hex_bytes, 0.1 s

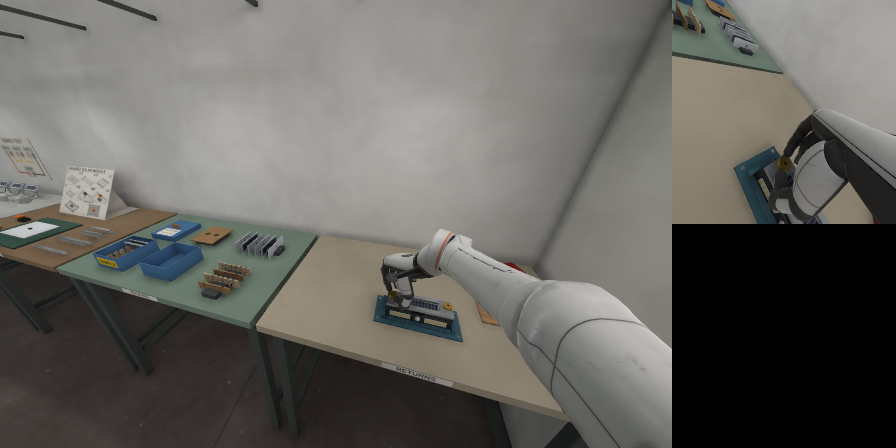R 178 513 521, 0 100 4, -25 -4 97, 15, tips 24 40 154, 24 92 157, 9 62 106, -14 57 94, -30 55 85. Base. Camera 576, 0 45 89, 100 0 0

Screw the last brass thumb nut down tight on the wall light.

7FC7FC7FD7FD80E6CAE27800800800800800800800800800800800800800800800800800800
